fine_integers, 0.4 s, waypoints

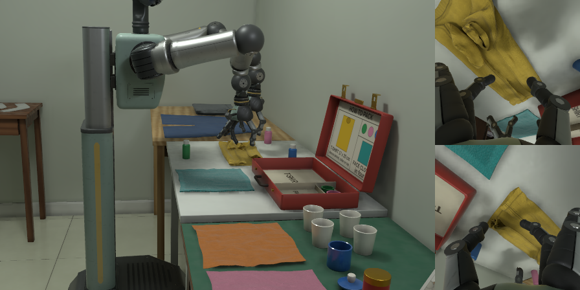R 449 -99 879, 7 1 -100, -67 74 -4, 57, tips 0 -44 145, 23 101 131, 0 30 147, -23 103 129. L 519 55 891, -7 -1 -100, 68 -73 -4, 57, tips 0 45 145, 23 -100 131, 0 -30 147, -23 -102 129. Base. Camera -22 -1912 1312, 19 95 -24, 98 -19 3
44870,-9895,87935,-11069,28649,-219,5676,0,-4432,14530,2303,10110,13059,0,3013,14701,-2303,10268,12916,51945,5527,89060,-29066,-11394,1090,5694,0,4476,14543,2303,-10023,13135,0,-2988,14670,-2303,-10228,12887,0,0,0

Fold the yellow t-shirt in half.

43306,-9912,87217,-6995,29642,-98,4094,0,-3418,14485,2303,10224,12991,0,2667,14699,-2303,10248,12928,52288,925,88692,-30411,-7382,1544,4066,0,3286,14544,2303,-10331,12895,0,-2626,14669,-2303,-10204,12925,-10,1,-2
